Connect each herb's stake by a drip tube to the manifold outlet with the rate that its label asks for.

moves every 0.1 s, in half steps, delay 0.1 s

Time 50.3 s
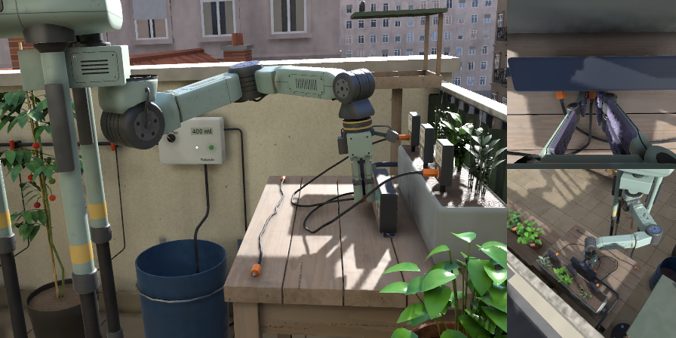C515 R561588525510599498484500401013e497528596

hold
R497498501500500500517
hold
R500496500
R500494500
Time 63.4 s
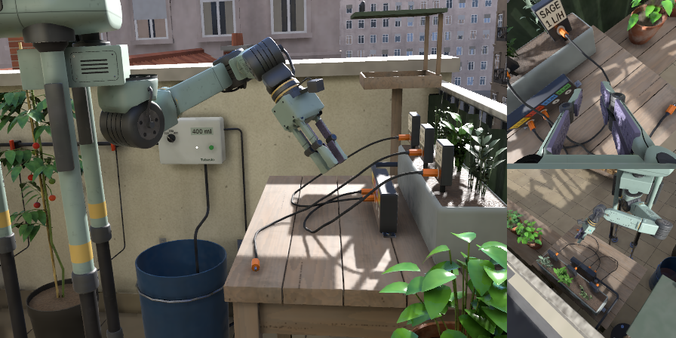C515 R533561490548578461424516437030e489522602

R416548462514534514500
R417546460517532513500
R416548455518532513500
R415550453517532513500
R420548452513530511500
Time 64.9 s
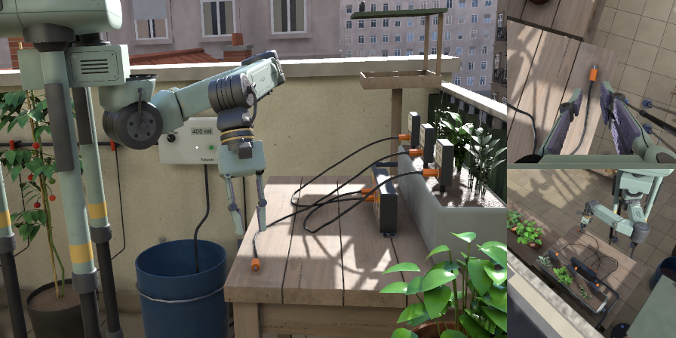C515 R497584468509595470401505487030e510520573

R505530474525516507500
R505536476523516507500
R504538478519512505500
R501536485512508502500
R500528494504504500470
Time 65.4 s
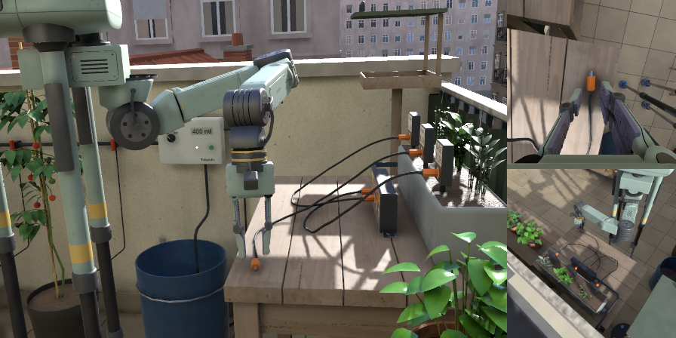C515 R498591462500599487400500499030e515521558

R501516498
R501504498
hold
hold
hold
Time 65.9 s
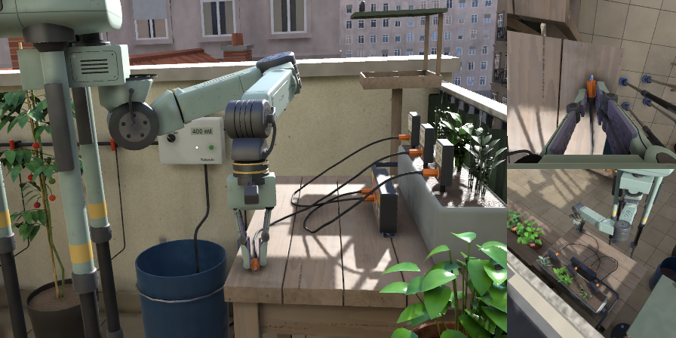C515 R498595461500599489400500501014e516522555

hold
hold
hold
hold
hold
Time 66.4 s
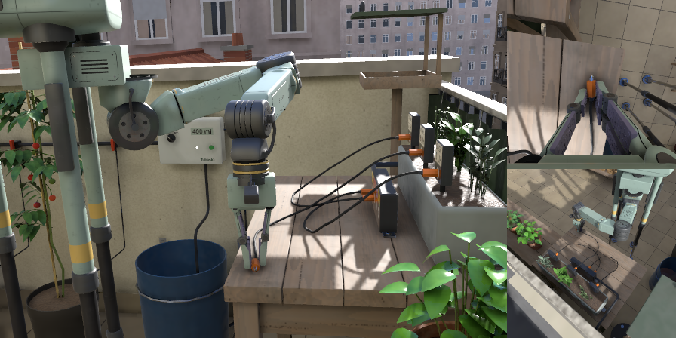C515 R498595461500599489400500501013e516522555

R502480501494490498500
R504458501489482494500
R507442505483476489500
R511442506479472488500
R515446512479470488500e476480551
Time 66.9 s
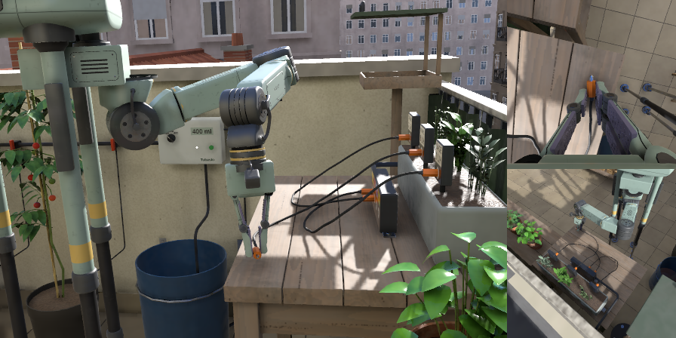C515 R499587461508598481401505488013e513516562

R518450515479468488500
R521456517478468490500
R525460520478470490500
R529466526479468492500
R530470528481466493500
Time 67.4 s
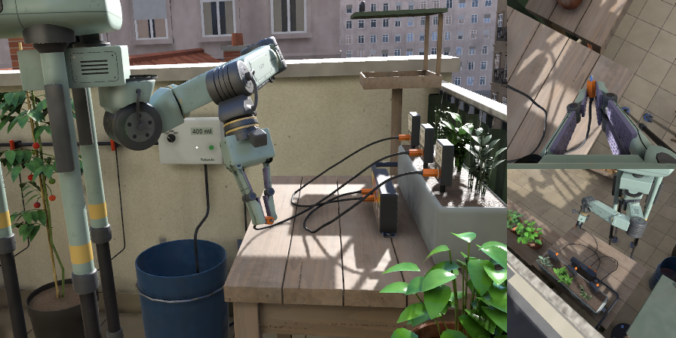C515 R504574466525591467409510459013e506513576

R533474532484464496500
R535480537487462499500
R538490540490462503500
R539500543492462503500
R542508546493462502500
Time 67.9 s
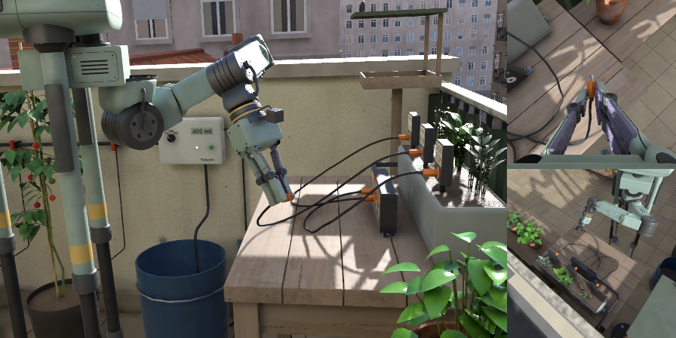C515 R513570475537587466428504431013e499512587

R542514548493460502500
R543520550496460500500
R546526554497460501500
R552528556498460499500
R556526555497462497500
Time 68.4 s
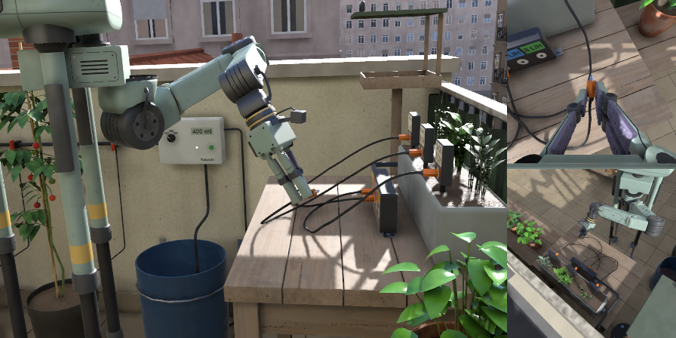C515 R525574488546586477456500410013e494513593

R564524556495464490500
R565522555495468485500
R558516545498476489500
R546512532502484494500
R527506519503490497500
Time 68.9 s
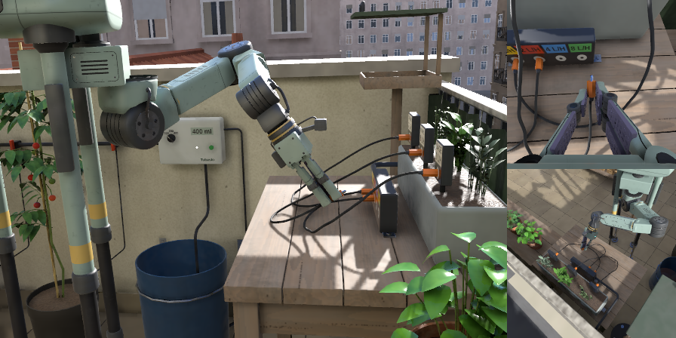C515 R538580501557581488481499402013e492515597

hold
hold
hold
R505506498501500513500
R511512498503500525500
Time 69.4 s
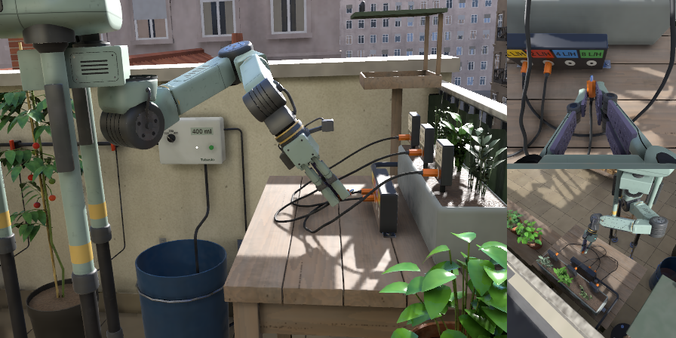C515 R542580503558581492485500401013e492515596

R516518497506500534500
R516518497505502536500
R517518496505500538500
R520518497505500536500
R526520495506500534500
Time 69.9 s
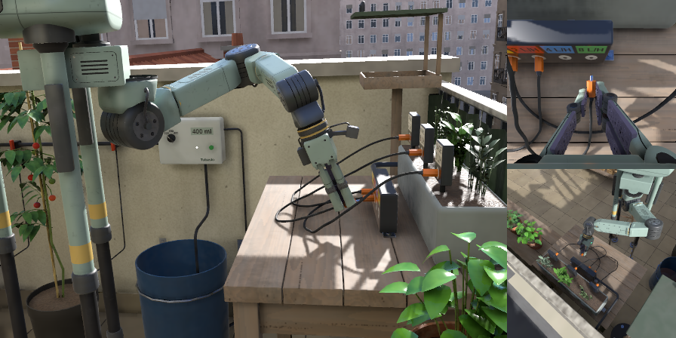C515 R546584503534594495485500401013e497518592

R532518495505500532500
R532512495505500521500
R530506494503500510500
R526502495
R520500497
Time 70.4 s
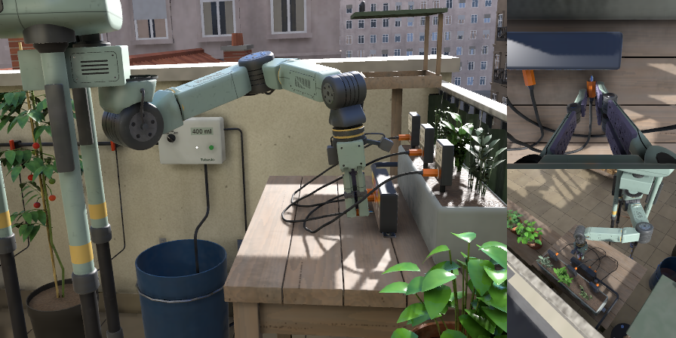C515 R554588501511599499485500401013e506522582

R522500498499500497500
R526498495
R532498495498500493500
R536500495
R529500496497500490500
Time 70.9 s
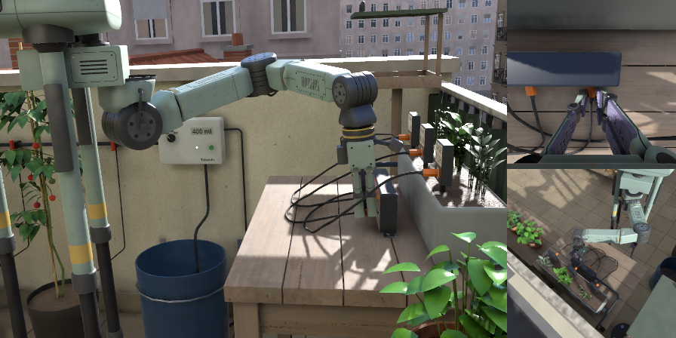C515 R557588501510599499485500401013e507523580

hold
R518498498498500493500
R507498498498498495500
R501498498500498496500
R498498499499498497500
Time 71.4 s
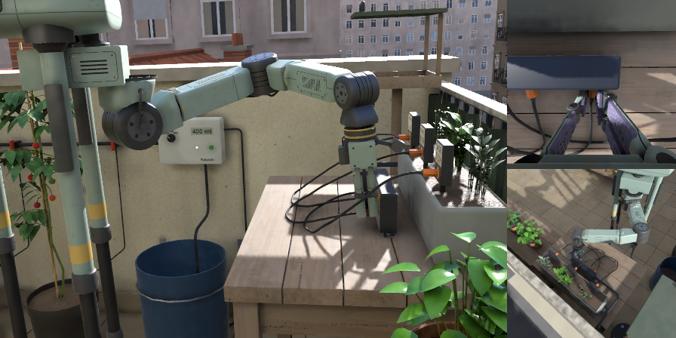C515 R557588501510599499484500401013e507523580

R497498501
hold
hold
R498498499500500500517
R500498500
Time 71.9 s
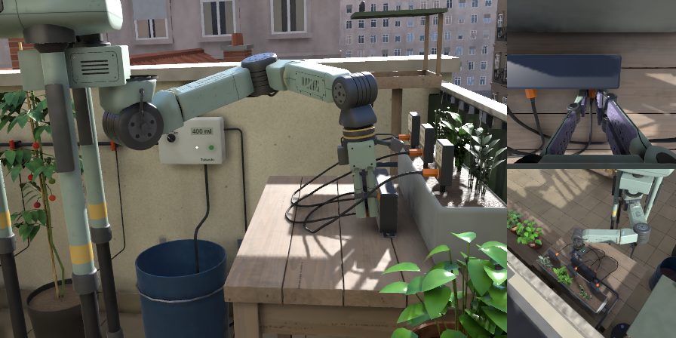C515 R557588501511599498485500401013e507523581

R500498500
R500494500
R496476500500500496500
R489454502498500489500
R479430505497500480500
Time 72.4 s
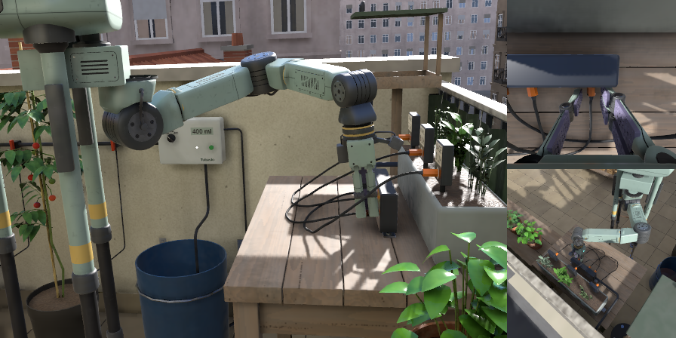C515 R557585501513599498484500401031e505520582

R471414504495500473500e461456536
R462408505495500468500e462478543
R457410507494500466540e460484545
R452414508495500464540e462494543
R448416508494500466540e467498537
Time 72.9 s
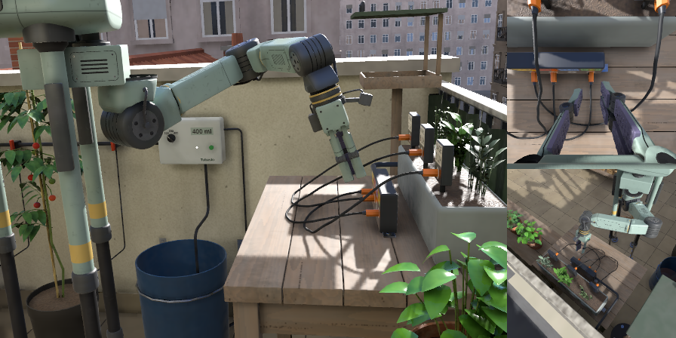C515 R548563502539592494485500401035e494513593

R443420508493498467500e466494534
R445430509496498471500
R452446508498500476500
R464460505498500482500
R481480504
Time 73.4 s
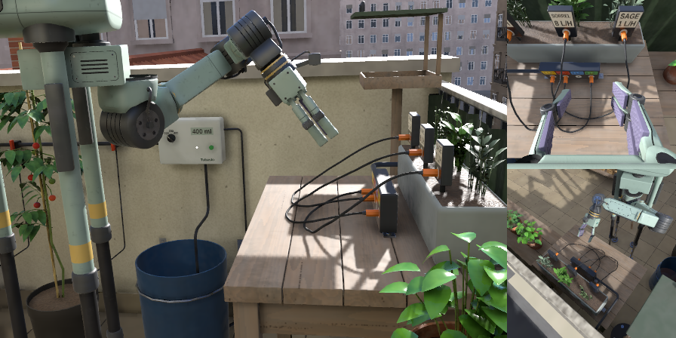C515 R534545504562578491485500401072e486509599

hold
R500500500
hold
hold
hold
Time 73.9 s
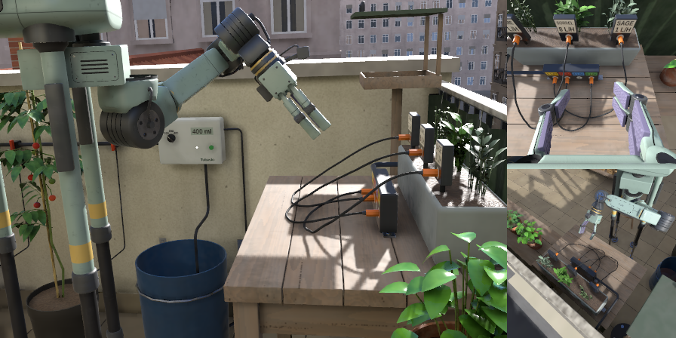C515 R532543505564577491485500401072e485509599

hold
hold
hold
hold
hold
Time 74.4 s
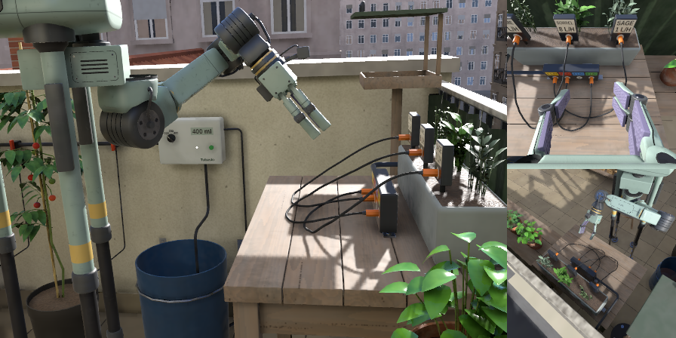C515 R533543504563577491485500401072e485509599

done
